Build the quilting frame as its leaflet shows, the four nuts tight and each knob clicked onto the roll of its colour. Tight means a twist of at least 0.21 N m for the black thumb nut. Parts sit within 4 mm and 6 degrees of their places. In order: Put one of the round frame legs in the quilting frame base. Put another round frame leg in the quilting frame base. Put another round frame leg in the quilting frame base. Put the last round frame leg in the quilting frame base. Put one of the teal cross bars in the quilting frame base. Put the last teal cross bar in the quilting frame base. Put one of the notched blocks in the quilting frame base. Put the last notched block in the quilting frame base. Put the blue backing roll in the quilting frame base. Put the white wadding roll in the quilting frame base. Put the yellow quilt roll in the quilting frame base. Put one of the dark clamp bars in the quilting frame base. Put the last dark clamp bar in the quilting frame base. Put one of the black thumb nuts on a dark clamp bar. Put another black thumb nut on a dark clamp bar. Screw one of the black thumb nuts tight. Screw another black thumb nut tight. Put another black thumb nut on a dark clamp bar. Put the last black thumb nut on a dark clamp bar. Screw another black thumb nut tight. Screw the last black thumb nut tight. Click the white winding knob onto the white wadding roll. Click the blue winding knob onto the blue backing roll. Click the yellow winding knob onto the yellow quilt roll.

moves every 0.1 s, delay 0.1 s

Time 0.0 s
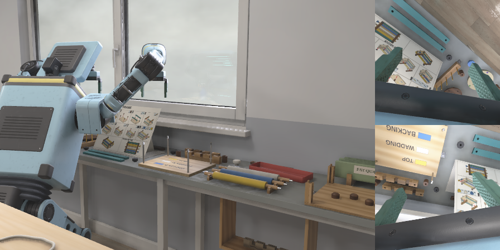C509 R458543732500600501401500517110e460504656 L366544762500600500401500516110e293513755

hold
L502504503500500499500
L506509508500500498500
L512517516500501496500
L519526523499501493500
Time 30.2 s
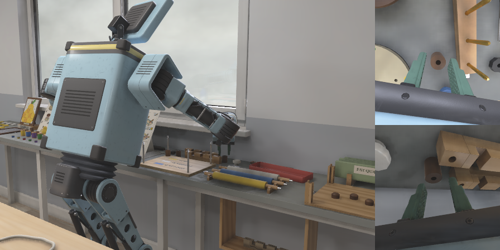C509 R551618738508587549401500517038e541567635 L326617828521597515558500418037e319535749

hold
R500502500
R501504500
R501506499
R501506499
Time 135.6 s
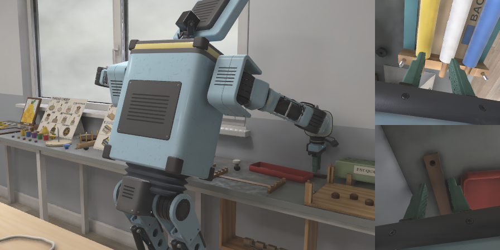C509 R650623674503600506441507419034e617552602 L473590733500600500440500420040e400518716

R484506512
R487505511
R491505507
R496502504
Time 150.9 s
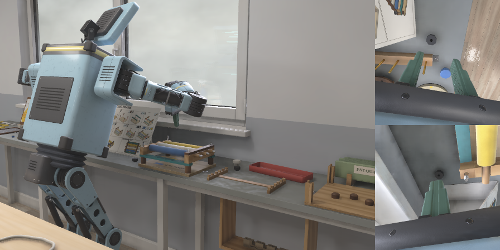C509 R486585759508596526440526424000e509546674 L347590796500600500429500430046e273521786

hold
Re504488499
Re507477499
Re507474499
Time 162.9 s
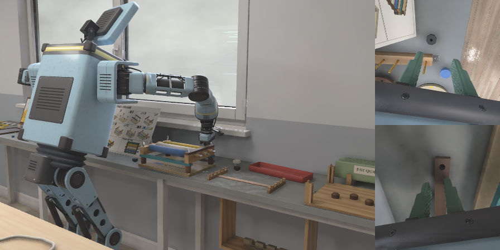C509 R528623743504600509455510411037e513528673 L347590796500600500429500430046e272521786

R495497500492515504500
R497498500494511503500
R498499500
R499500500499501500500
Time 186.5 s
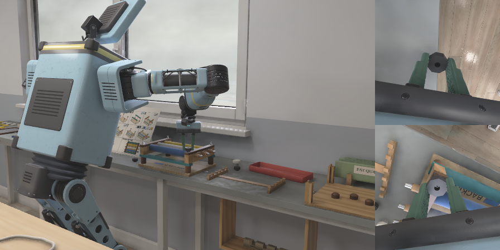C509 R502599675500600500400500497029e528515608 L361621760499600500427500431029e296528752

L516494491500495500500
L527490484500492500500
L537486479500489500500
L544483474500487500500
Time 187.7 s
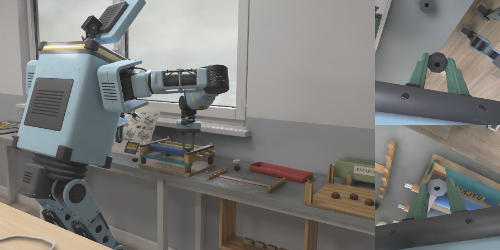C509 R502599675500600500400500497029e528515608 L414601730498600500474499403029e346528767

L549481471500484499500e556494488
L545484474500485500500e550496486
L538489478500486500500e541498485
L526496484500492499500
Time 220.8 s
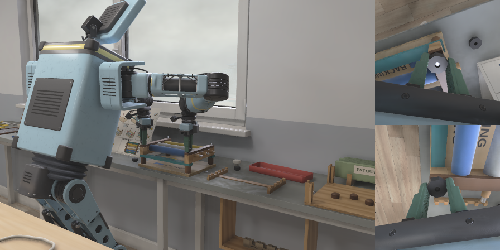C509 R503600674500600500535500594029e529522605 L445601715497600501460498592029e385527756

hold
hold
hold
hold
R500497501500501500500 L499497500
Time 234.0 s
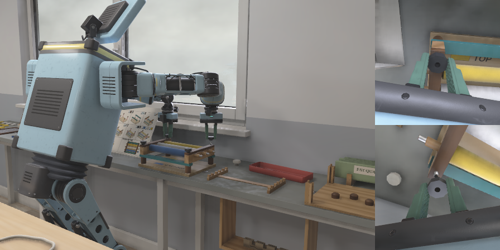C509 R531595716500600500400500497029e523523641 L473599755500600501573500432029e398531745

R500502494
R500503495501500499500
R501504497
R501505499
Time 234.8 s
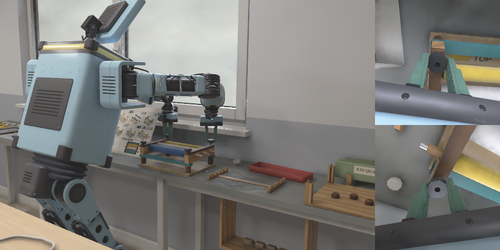C509 R531598713501600501400501497029e523524639 L473599755500600501573500432029e398531745

R500505500
R500505500
hold
R500500500500500500500
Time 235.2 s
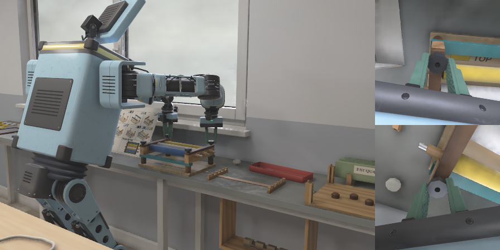C509 R531599713501600501400501497029e523525639 L473599755500600501573500432029e398531745

hold
hold
hold
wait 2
R500500500500518500500 L500500500500523500500
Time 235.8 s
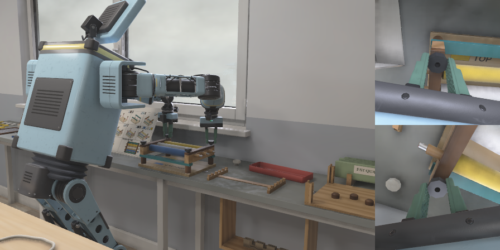C509 R531599713501600501400501497029e523525639 L473599755500600501573500432029e398531745

R500500500500536500500 L500500500500545500500
R500500500500542500500 L500500500500553500500
R500500500500542500500e499498501 L500501500500553500500
R500500500501542499500 L500501500500553500500
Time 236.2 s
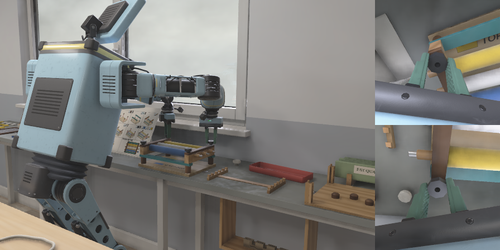C509 R531599713501600500412501547029e523525639 L473599755500600500518500402029e398531745

R500500500501542499500 L500501500501554500500
R500500500501542499500e501498500 L500501500501554500500
R500500500501542499500 L500501500501553500500
R500501500501542499500 L500501500501553500500
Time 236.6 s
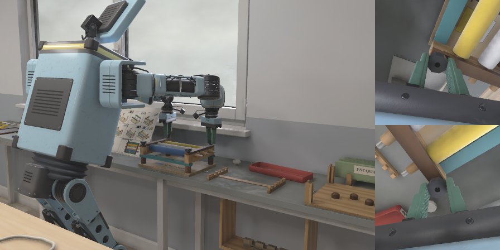C509 R531599713501600500450500587029e523525639 L473599755501600500449500414029e398531745

R500501500501542499500 L500501500501554500500
R500501500501542499500e500498500 L500501500501554500500
R500501500501542499500 L500501500501554500500
R500501500501542499500 L500501500501554500500
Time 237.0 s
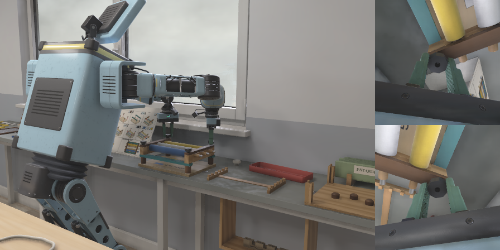C509 R531599714500600500520500598029e523525640 L473600755500600500401500488029e398531745

R500501500501542499500e500498499 L500501500501554500500
R500501500501542498500 L500501500501554500500
R500501500501542498500 L500501500501553500500
R500501500501542499500 L500501500501553500500
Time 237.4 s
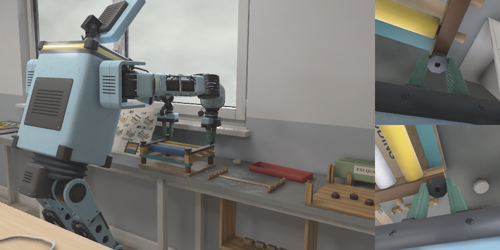C509 R531599714500600500569500572029e523524640 L473600755500600500418500557029e398531745

R500501500501540499500e501498499 L500501500501550500500
R500501500501524498500 L500501500501531500500
R500501500501508498500 L500501500501511500500
hold
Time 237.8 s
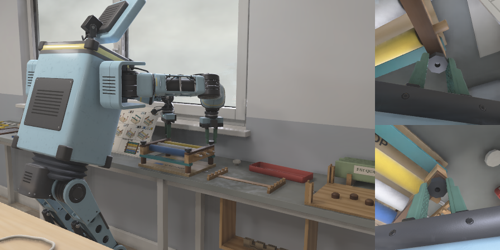C509 R531599714500600500596500526029e523524640 L473600755500600500471500596029e399531745

hold
R500500500500500500500
hold
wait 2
R500500500500500500510 L500501500501500500510
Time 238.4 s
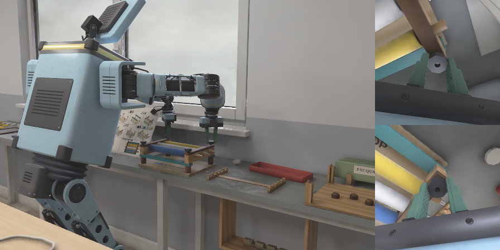C509 R531599714500600500597500526029e523524640 L473600755500600500472500596029e399531745

hold
hold
hold
R500500500500498500500 L500500501500498499500
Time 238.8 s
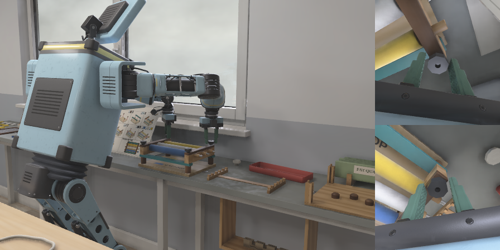C509 R531599713500600500597500526039e523524640 L473600755500600501473499596039e399531745

R500500500500482499500 L500500501500487499500
R500500500500461499500 L500500500500473500500
R500500500500451500500e500500499 L500500499500465500500
R501501499499449500500 L500500500500463500500
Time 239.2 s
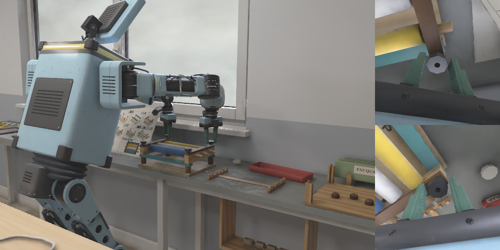C509 R531599714501600500573499568039e523524639 L474600755500600501441499581039e398531745

R501500500499449500500 L500500500499464500500
R500501500499449501500e500500500 L500501500499464500500
R500500500499449501500 L500500500500463500500
R500500500499448500500 L500500500500463500500
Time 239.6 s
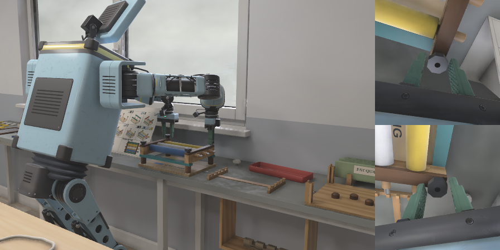C509 R531599714501600500504500600039e523525639 L473600755500600501407500537039e399532745

R500500500500448500500e501500499 L500500500500464499500
R500500500500449501500 L500500500500464499500
R500500500499449500500 L500500500500463500500
R500500500499449500500e499499501 L500499500500463500500
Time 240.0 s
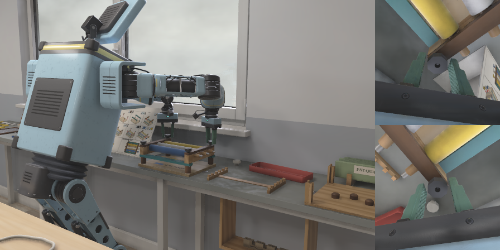C509 R531599714501600500432501574039e523525639 L474600755500600501402501482039e398532745

R500501500499448500500 L500500500500463500500
R500500500499448500500 L500500500500464500500
R499501499499449501500e500500500 L500501499500464500500
R500499500499449501500 L500500500500463500500
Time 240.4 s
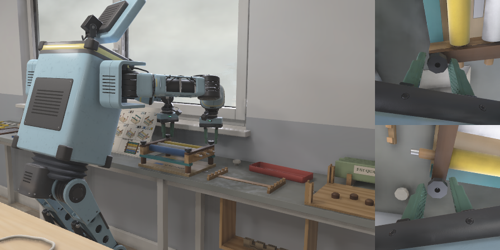C509 R531599713501600500400501504039e523525639 L474600755500600501426501433039e398532745

R501499500499449500500 L500500500500463500500
R500501500500449500500 L500501500500464500500
R500500500500448500500e501499500 L500500500500464499500
R500500500499448500500 L500500500500463499500
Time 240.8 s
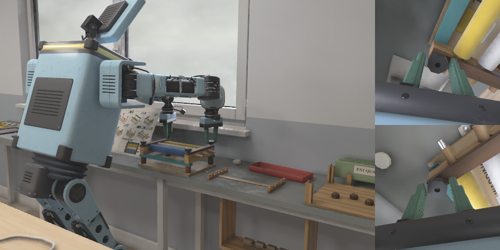C509 R531599713501600500426501432039e523525639 L474600755500600501473501404039e398532745

R500499501499449500500 L500500500500463500500
R500500500499449500500e500499500 L500499500500464500500
R500500500500448500500 L500500500500464500500
R500500500500448501500 L500500500500463500500
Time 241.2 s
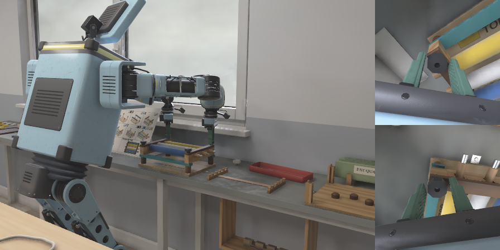C509 R531599714501600500496500400039e523525639 L474600755500600501528501404039e398532745

R500500500499449500500e500499500 L500500500500463500500
R500500500499449500500 L500500500500464499500
R500499500499449500500 L500500500500464499500
R500501499499450500500e500500500 L500500500500464500500
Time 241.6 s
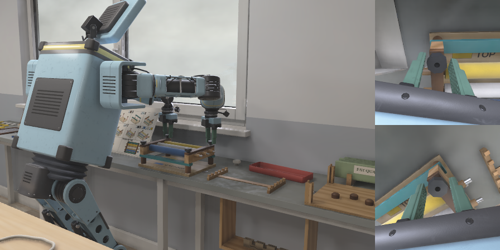C509 R531599714501600500560499420039e523525639 L474600755501600501570500429039e398532745

R500500500500466501500 L500500500500476500500
R500500501500487501500 L500500500500491500500
R500501500500498500500
R500500500500500500461 L500500500500500500461
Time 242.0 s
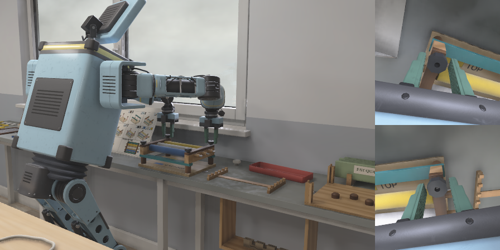C509 R531599714501600500587499450039e523526639 L474600755500600501588500452039e398532745

hold
hold
hold
R500500500500502500500 L500500500500501500500
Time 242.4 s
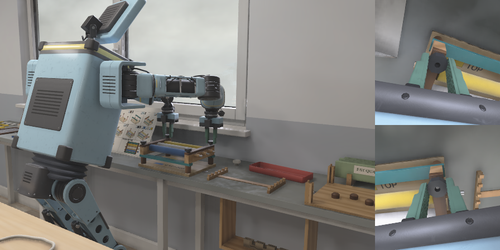C509 R531599713501600500587499450029e523526639 L473600755500600501588500452029e398532745

R500500500500518499500 L500500500500513500500
R500500500501538499500 L500500500500528500500
R500500500501549499500e500498500 L500500500500535500500
R500500500501551499500 L500500500500536500500
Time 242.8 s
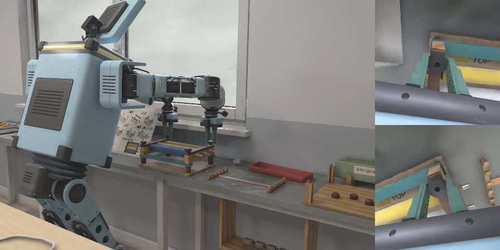C509 R531599713501600500562500421029e523526639 L474600755501600501571500430029e398532746

R500500500501551499500 L500500500500536501500
R500500500501551499500e500498500 L500500500500537501500
R500500500501552499500 L500500500500537500500
R500500500501552499500 L500500500500537500500
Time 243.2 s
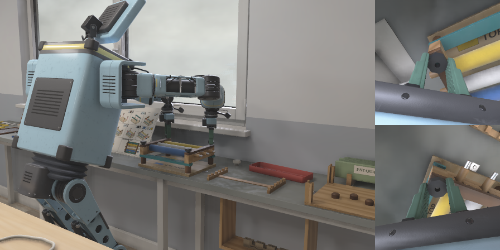C509 R531599714500600500478500402029e523525639 L474600755501600500516500401029e398532745

R500500500501551499500e501498499 L500500500500536501500
R500500500501552499500 L500500500501536501500
R500500500501552499500 L500500500501537500500
R500500500501551499500e500498499 L500500500501537500500
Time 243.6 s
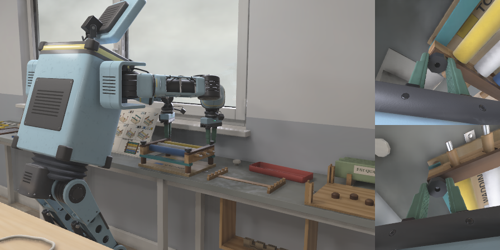C509 R531599714500600500416500446029e523526639 L474600755501600500461500408029e398532746

R500500500501551498500 L500500500501536501500
R500500500501552498500 L500500500501536500500
R500500500501552498500e500499499 L500500500501537500500
R500500500501551498500 L500500500501537500500
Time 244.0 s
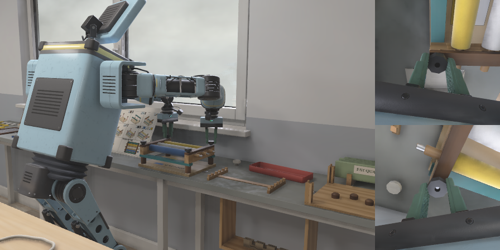C509 R531599714500600500402500522029e523525639 L473600755500600500418500442029e398532745

R500500500501551498500 L500500500501537500500
R500500500500552498500e500497500 L500500500501537500500
R500500500500552498500 L500500500501536500500
R500500500500551498500 L500500500501536500500
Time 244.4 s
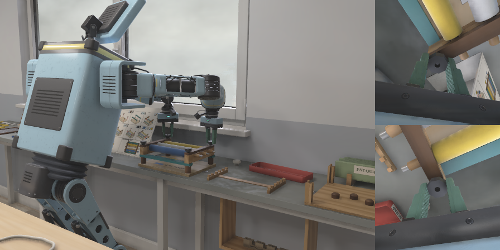C509 R531599714500600500447500585029e523525639 L473600755500600500400500494029e398532745

R500500500500551498500e500498500 L500500500501537500500
R500500500500552499500 L500500500501537500500
R500500500500552499500 L500500500501536500500
R500500500500551499500e499497501 L500500500501536500500
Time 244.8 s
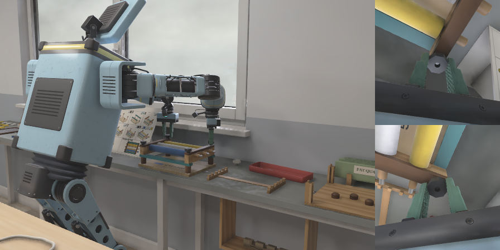C509 R531599714500600500512500599029e523525639 L473600755500600500409500542029e398532745

R500500500500551499500 L500501500501537500500
R500500500500552498500 L500501500501537500500
R500500500500552498500e500498500 L501501500501537500500
R500500500500550499500 L500501500501536500500
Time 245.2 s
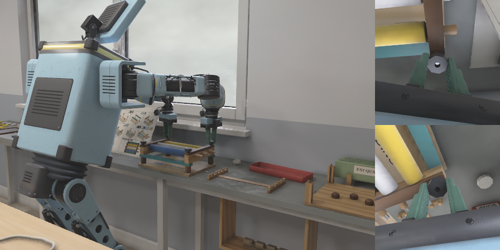C509 R531599713500600500585500553029e523524639 L473600755500600500452500588029e399532745

R500500500500534499500 L500501500501524499500
hold
R500500500500502499500
hold
